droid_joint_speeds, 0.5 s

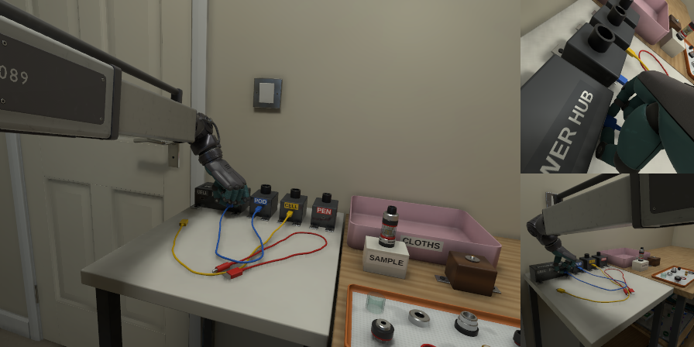R joints -2 81 278 -32 -86 107, 806 -73 19, 6 8 -99, -18 -98 -9, 0, tips 13 34 105, 19 63 104, 7 33 70, -8 28 65, -17 30 56. Torso joints 707. Base. Camera 35 -300 302, 96 18 -22, 20 -98 6

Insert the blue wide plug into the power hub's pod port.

[0.00, 0.06, -0.051, 0.00, -0.04, -0.04, 0.86, 0.006, -0.019, 0.002, -0.003, 0.018, 0.003, 0.000, 0.004, 0.016, 0.001, 0.003, 0.015, -0.002, 0.002, 0.015, 0.000, 0.000, 0.000, 0.000]
